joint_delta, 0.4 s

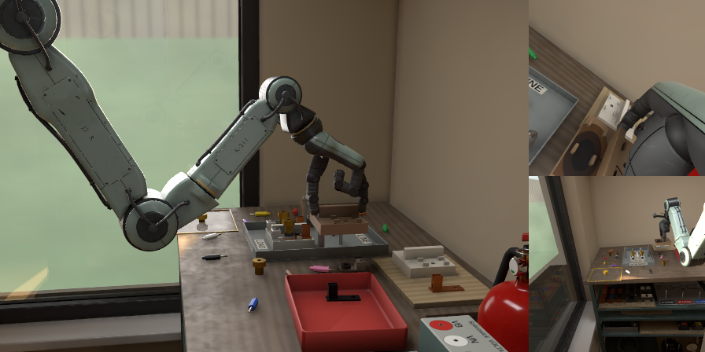R joints -6 22 115 -7 -100 8, 653 54 146, 0 0 -100, 100 -9 0, 52, tips 20 9 149, 20 106 150, 8 54 76, -13 51 67. Torso joints 640. Base. Camera 219 -1144 500, 22 95 -22, 97 -23 0

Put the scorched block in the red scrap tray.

R624455551564499421485t501525498i502475499m500500500r500499501 B500500500
